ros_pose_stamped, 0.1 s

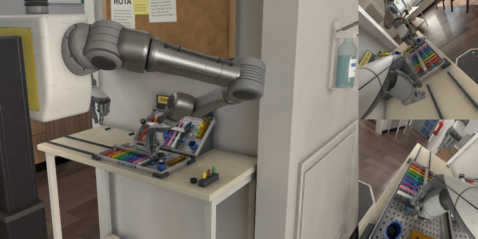R 430 -92 45, -4 0 -100, 14 99 0, 0, tips 20 57 128, 29 59 135, 7 55 135, -11 46 60. L 469 249 117, 0 0 -100, -2 100 0, 4, tips 16 -35 134, 17 -61 136, 7 -49 68, -11 -47 61. Camera -645 -1021 545, 77 59 -25, 60 -80 -1
right_pose: {position: {x: 0.4304, y: -0.0917, z: 0.0454}, orientation: {x: -0.068, y: -0.997, z: 0.001, w: 0.020}}
right_gripper: {position: 0.0000}
right_thumb: {thumb_x: 0.0202, thumb_y: 0.0573, thumb_z: 0.1276}
right_index: {index_x: 0.0293, index_y: 0.0590, index_z: 0.1347}
right_middle: {middle_x: 0.0066, middle_y: 0.0554, middle_z: 0.1346}
right_ring: {ring_x: -0.0107, ring_y: 0.0463, ring_z: 0.0599}
left_pose: {position: {x: 0.4689, y: 0.2488, z: 0.1170}, orientation: {x: 0.010, y: -1.000, z: 0.001, w: 0.001}}
left_gripper: {position: 0.0036}
left_thumb: {thumb_x: 0.0160, thumb_y: -0.0353, thumb_z: 0.1342}
left_index: {index_x: 0.0173, index_y: -0.0613, index_z: 0.1362}
left_middle: {middle_x: 0.0069, middle_y: -0.0490, middle_z: 0.0675}
left_ring: {ring_x: -0.0107, ring_y: -0.0471, ring_z: 0.0605}

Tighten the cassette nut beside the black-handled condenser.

right_pose: {position: {x: 0.4331, y: -0.0943, z: 0.0446}, orientation: {x: -0.072, y: -0.997, z: 0.003, w: 0.017}}
right_gripper: {position: 0.0005}
right_thumb: {thumb_x: 0.0249, thumb_y: 0.0760, thumb_z: 0.1146}
right_index: {index_x: 0.0233, index_y: 0.0430, index_z: 0.1277}
right_middle: {middle_x: 0.0051, middle_y: 0.0375, middle_z: 0.1237}
right_ring: {ring_x: -0.0106, ring_y: 0.0455, ring_z: 0.0606}
left_pose: {position: {x: 0.4693, y: 0.2484, z: 0.1170}, orientation: {x: 0.010, y: -1.000, z: 0.000, w: 0.001}}
left_gripper: {position: 0.0041}
left_thumb: {thumb_x: 0.0159, thumb_y: -0.0350, thumb_z: 0.1338}
left_index: {index_x: 0.0174, index_y: -0.0602, index_z: 0.1357}
left_ring: {ring_x: -0.0106, ring_y: -0.0472, ring_z: 0.0605}
